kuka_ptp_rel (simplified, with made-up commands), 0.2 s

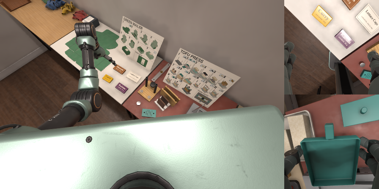R joints -57 49 124 38 -74 -9, 78 -360 100, -29 3 -96, 79 57 -22, 96, tips 0 -59 145, 12 55 147, -12 55 147. L joints 37 -6 76 -5 -113 92, 589 194 266, 0 0 -100, 0 -100 0, 126, tips 0 75 145, 12 -74 147, -12 -74 147. Torso joints 945. Base. Camera 110 -7 832, 39 -4 -92, -11 -99 0

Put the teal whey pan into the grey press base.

R: PTP_REL {A1 -1.13, A2 -2.71, A3 -6.27, A4 3.06, A5 10.57, A6 -12.12}
R: GRIP(81.2)
L: PTP_REL {A1 0.23, A2 -0.01, A3 -0.52, A4 0.00, A5 0.23, A6 0.05}
